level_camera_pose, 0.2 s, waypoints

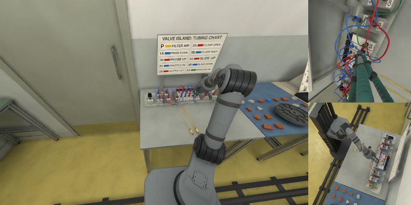R 346 530 681, -5 81 58, 90 29 -32, 14. Base. Head -5 44. Camera 636, 0 69 72, 100 0 0
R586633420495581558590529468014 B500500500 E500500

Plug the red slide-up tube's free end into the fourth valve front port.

R586633420494581558590529468001
